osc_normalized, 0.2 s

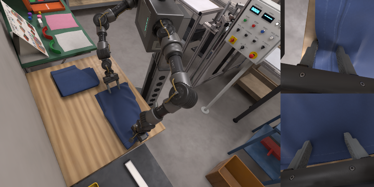R 332 209 20, -23 53 -81, 93 38 -2, 70. L 248 614 15, 3 -7 -100, 38 -92 8, 40. Base. Camera 502 979 1048, -28 -54 -79, -95 24 18

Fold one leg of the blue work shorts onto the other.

[0.000, 0.000, 0.000, 0.000, 0.000, 0.000, -0.27, -0.001, -0.010, 0.001, -0.002, -0.010, 0.000, 0.32, 0.000, 0.000, 0.000]
